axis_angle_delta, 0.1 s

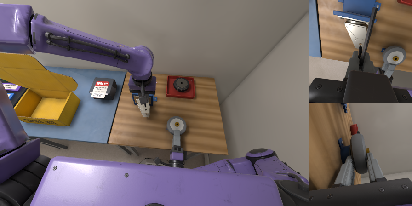R 301 -86 42, 100 -1 0, 0 0 100, 31. L 399 73 190, -1 1 -100, 0 -100 -1, 12. Base. Head 5 60. Camera 116 6 657, 49 4 -87, 9 -100 0

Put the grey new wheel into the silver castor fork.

right position: -0.6 1.1 1.3; rotation: -0.01 0.53 0.85 0.1; gripper: 0.1
left position: 0.0 0.0 0.0; gripper: 0.0
base: 0.0 0.0 0.0
